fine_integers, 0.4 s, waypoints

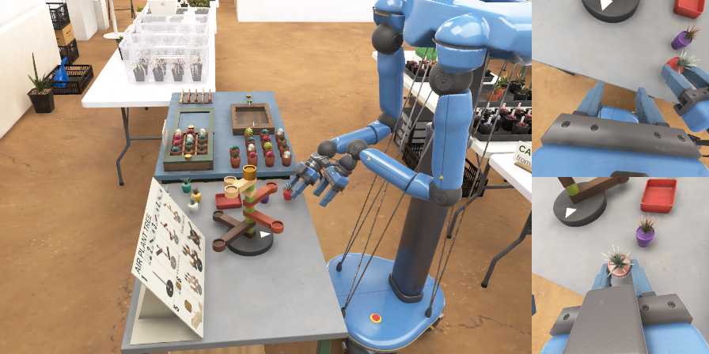R 443 -81 53, 71 32 -63, 42 -91 0, 38. L 358 39 100, 53 3 -85, 7 -100 0, 57. Base. Camera 790 1257 989, -15 -83 -53, -99 17 2
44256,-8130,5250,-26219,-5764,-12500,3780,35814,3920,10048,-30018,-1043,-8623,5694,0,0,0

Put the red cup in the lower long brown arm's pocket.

49957,-4784,9427,-26234,-6280,-11966,2992,38933,5378,12911,-29075,3487,-14227,5694,-9,-3,-3
